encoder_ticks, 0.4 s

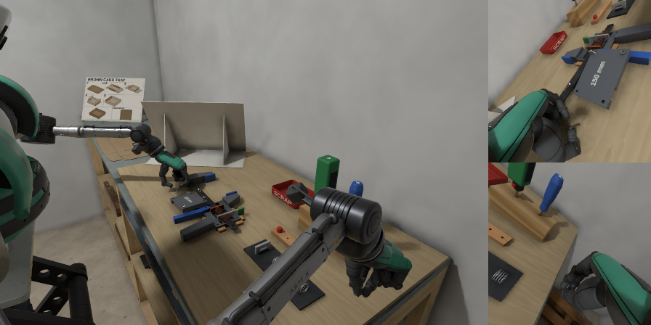R joints 34 66 -18 93 63 -67 11, 546 -439 123, 0 1 -100, 100 0 0, 0, tips 15 41 124, 23 50 125, 6 50 125, -10 41 61, -21 40 54. L joints 24 66 -32 115 67 -52 4, 459 236 26, -4 -6 -100, -85 53 0, 9, tips 18 -30 107, 18 -64 108, 6 -44 74, -10 -40 66, -22 -39 60. Torso joints 279. Base. Camera 188 -630 508, 50 77 -40, 84 -54 0
2433,2802,1845,3106,2768,1286,2169,0,15,41,124,23,50,125,6,50,125,-10,41,61,-21,40,54,2321,2804,1686,3355,2806,1452,2097,9,18,-30,107,18,-64,108,6,-44,74,-10,-40,66,-22,-39,60,279,0,0,2048

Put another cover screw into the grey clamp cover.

2435,2800,1844,3104,2766,1285,2168,0,15,44,124,23,48,125,6,49,124,-10,41,61,-21,40,54,2320,2791,1676,3324,2837,1462,2031,9,18,-30,107,18,-64,108,6,-44,74,-10,-40,66,-21,-39,59,279,0,0,2048
